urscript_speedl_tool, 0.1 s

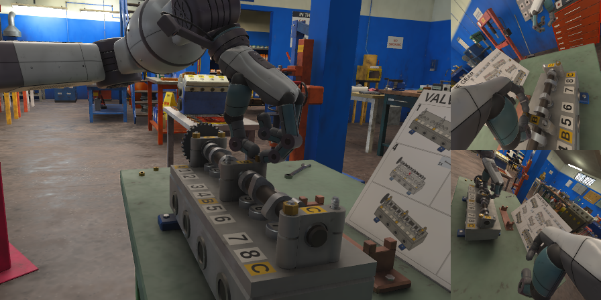R 218 76 133, -1 100 0, 43 1 90, 10, tips 24 37 133, 26 80 135, 9 54 92. L 58 136 527, 0 100 -1, -89 0 46, 0, tips 22 -45 133, 34 -70 135, 9 -54 85. Base. Camera 297, 1 23 97, 100 -4 0

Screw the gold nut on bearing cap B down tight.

speedl(in_tool([0.000, 0.000, 0.000, 0.00, 0.00, 0.00]), a=5) # right
rq_move(234) # right
set_thumb([0.000, 0.000, 0.000]) # right
set_index([0.000, 0.000, 0.000]) # right
set_middle([0.000, 0.000, 0.000]) # right
speedl(in_tool([0.008, -0.010, 0.000, 0.00, 0.01, 1.31]), a=5) # left
rq_move(255) # left
set_thumb([0.004, -0.016, -0.003]) # left
set_index([0.011, 0.012, -0.012]) # left
set_middle([0.000, 0.002, -0.012]) # left
set_base([0.000, 0.000, 0.00])
